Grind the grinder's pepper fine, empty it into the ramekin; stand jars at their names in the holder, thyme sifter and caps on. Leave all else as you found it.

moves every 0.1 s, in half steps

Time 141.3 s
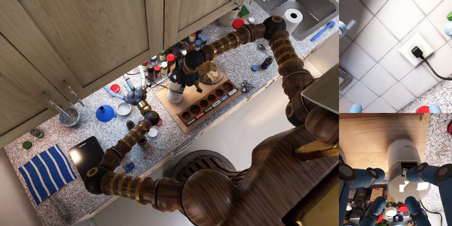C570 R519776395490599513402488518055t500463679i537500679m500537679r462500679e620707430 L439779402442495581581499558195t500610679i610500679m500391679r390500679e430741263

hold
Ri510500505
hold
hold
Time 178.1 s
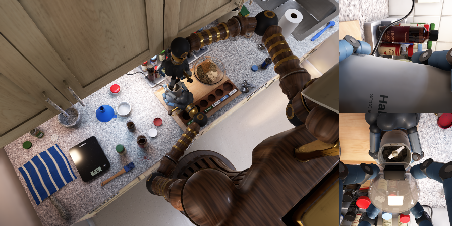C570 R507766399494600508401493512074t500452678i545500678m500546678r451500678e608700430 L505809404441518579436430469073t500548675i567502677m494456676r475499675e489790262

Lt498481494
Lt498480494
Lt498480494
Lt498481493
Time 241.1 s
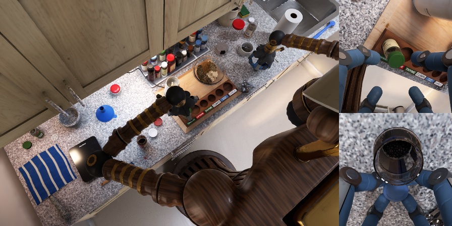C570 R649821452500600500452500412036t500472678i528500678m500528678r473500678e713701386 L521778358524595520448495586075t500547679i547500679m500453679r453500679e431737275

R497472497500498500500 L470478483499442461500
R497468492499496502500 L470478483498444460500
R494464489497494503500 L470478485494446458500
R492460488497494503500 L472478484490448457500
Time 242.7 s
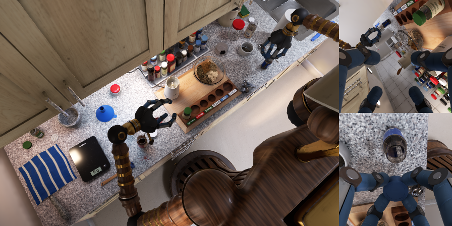C570 R657793453484597482472478407036t500472678i528500678m500528678r473500678e717689380 L498758348575535557488591460075t500547679i547500679m500453679r453500679e471777217

R539492510501494513500 L471480486470484442500
R537494509503494512500 L471482486469488441500
R531492509504496510500 L471480486469490441500
R520496504501498509500 L476482485472492444500
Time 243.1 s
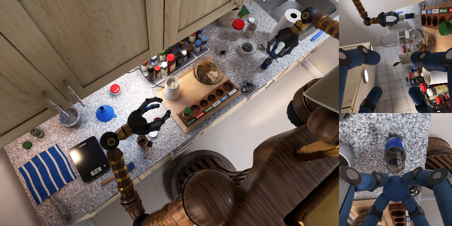C570 R665792456475595483478477405036t500472678i528500678m500528678r473500678e720693376 L492753346579514559532574440075t500547679i547500679m500453679r453500679e476780215

R513496501500498504500 L479484487477496453500
R507498499501498503500 L484490491484498467500e502500494
L492494494491500481500
L495498496495500491500
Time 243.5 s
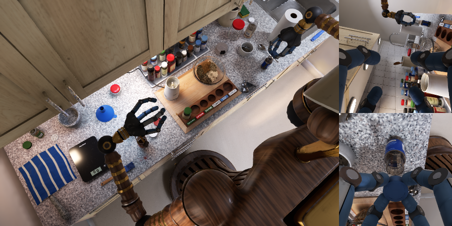C570 R667791457472594482480476405036t500472678i528500678m500528678r473500678e720695375 L489750344580501560550555433075t500547679i547500679m500453679r453500679e478781214

hold
hold
hold
R503508499
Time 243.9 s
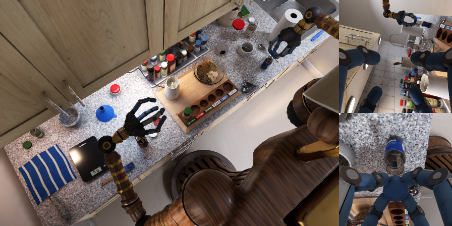C570 R667792457472595483480477405036t500472678i528500678m500528678r473500678e720695375 L488750344580500560551553432075t500547679i547500679m500453679r453500679e478781214

R507518503 L500498496
R511528505e492516509
R513534505e492518509
R507530503e493512510
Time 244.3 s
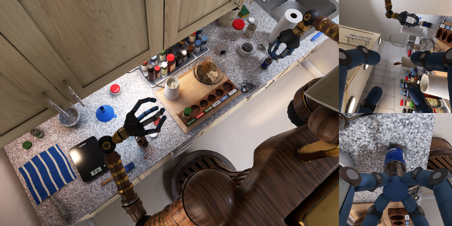C570 R669797458472594482480476405036t500472678i528500678m500528678r473500678e719698376 L488750344580500560551553432075t500547679i547500679m500453679r453500679e478780214

R499522497503500499500e497514503
R492508492504500495500e500502500
R488504488505500493500
R487502490507500490500
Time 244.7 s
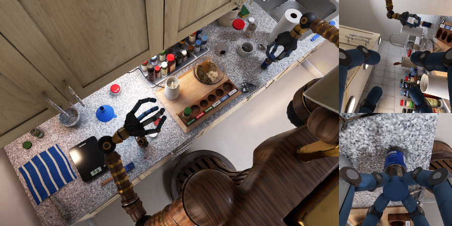C570 R667801457476596485479479404036t500472678i528500678m500528678r473500678e719699376 L488750344580500560551553432075t500547679i547500679m500453679r453500679e478781214

R489498491508500486500
R492498492509500484500
R494498493512500483500
R493500495512500483500t500514493m501482491
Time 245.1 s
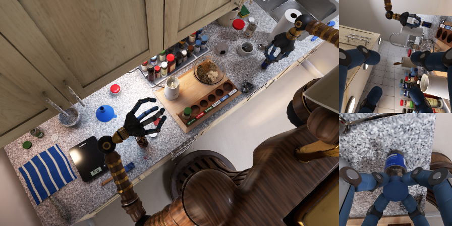C570 R666802457486599491478488403036t500472678i528500678m500528678r473500678e720694376 L488750344580500560551553432075t500547679i547500679m500453679r453500679e478781214

R494500493510500482500e495474511
R496500494509500484500e495472511
R497500497508500486500
R499502497507500490500
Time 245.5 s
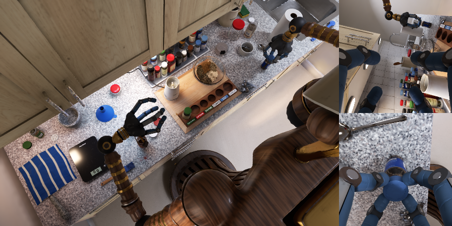C570 R666802457498600498476497403036t500472678i528500678m500528678r473500678e719689378 L488750344580500560551553432075t500547679i547500679m500453679r453500679e478781214

R501504498504500495500
R503504497
R503502497501500498500
R501500498
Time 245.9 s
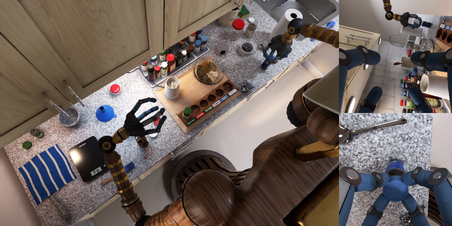C570 R666803457501600500477500403036t500472678i528500678m500528678r473500678e719689378 L488750344580500560551553432075t500547679i547500679m500453679r453500679e478781214

hold
hold
hold
hold
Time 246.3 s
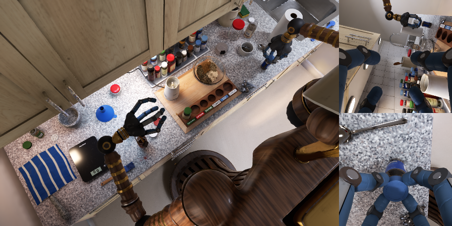C570 R666803457501600500477500403036t500472678i528500678m500528678r473500678e718689378 L488750344580500560551553432075t500547679i547500679m500453679r453500679e478781214

R502502496500502500500t500517491i476500487m500477488r524499487
R500504496500506500500t500526484i464500476m500465478r536499476
R499504497500520500500t500530481i459500472m500460474r541499472
R501506498500540500500i459501472m500459473r541498472
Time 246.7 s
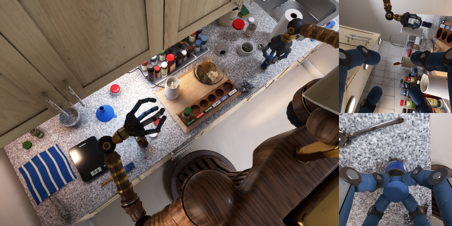C570 R666804457500600499466500406034t500474677i527500678m501528678r473501678e719690378 L488750344580500560551553432075t500547679i547500679m500453679r453500679e478781214

R501506498500564500500m499459473e501510498
R502506496500582500500
R502506496500592500500
R502506496500596500500e502514496
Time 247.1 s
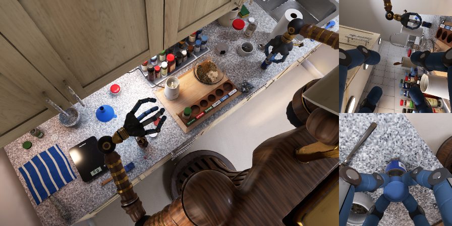C570 R666804457500600500418500443034t500474677i527500678m501528678r474501677e719692377 L488750344580500560551553432075t500547679i547500679m500453679r453500679e478781214

R502506496500598500500
R500508496501598498500
R499508497498598499500e498518499
R501508498500598500500t500528482i459502472r540496472e499518497
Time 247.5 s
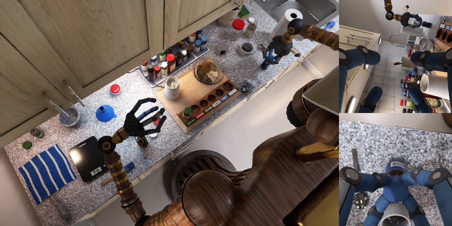C570 R666804457500600499401500512034t500474677i527500678m501528678r474501677e719695376 L488750344580500560551553432075t500547679i547500679m500453679r453500679e478781214

R501506498500594500500e499520497
R502502496500586500500
R502494496500566500500
R500484496500546500500
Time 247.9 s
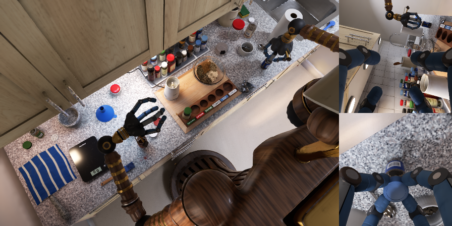C570 R667804457500600500420500560034t500474677i527500678m500528678r473501678e720698374 L488750344580500560551553432075t500547679i547500679m500453679r453500679e478781214

R499476497500526500500e502484501
R500472496e501478503
R498476495e498490504
R499484497
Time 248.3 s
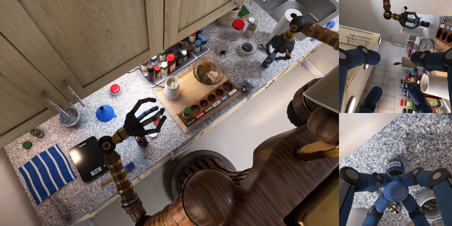C570 R667799457500600500428500569034t500474677i527500678m500528678r473501678e721695374 L488750344580500560551553432075t500547679i547500679m500453679r453500679e478780214

R501492498
hold
R499496497
hold
L500500496
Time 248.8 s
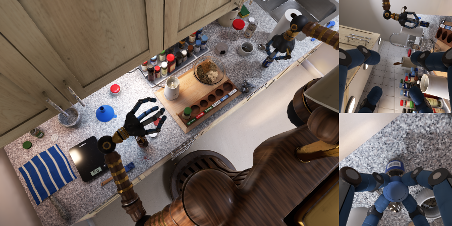C570 R667798457500600500427500569034t500474677i527500678m500528678r473501678e721695374 L488750344580500560551553432075t500547679i547500679m500453679r453500679e478780214

Lt500499500i498500500m500501500r501500500
R493496495497500501500 L501500498i497500499m500503499r502500499
R483492488494500504500 L504498500t500495499i491500498m500509498r508500498
R465484481488500508500 L509498504t500498500i499500500m500502500r502500500
